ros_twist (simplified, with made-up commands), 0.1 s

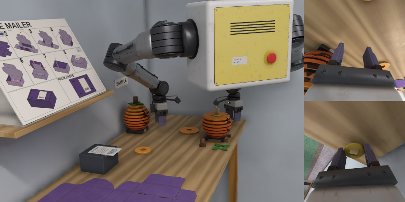R 542 -301 40, 1 0 -100, 99 16 1, 51. L 549 103 73, 0 -1 -100, -100 6 0, 54. Base. Camera -1031 609 592, 93 -27 -24, -29 -95 -5

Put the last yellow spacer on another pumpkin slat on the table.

right_twist: {linear: {x: -0.001, y: 0.270, z: 0.068}, angular: {x: 0.00, y: -0.01, z: -0.33}}
right_gripper: {position: 0.047}
left_twist: {linear: {x: 0.000, y: 0.000, z: 0.000}, angular: {x: 0.00, y: 0.00, z: 0.00}}
left_gripper: {position: 0.054}
cmd_vel: {linear: {x: 0.000, y: 0.000}, angular: {z: 0.00}}
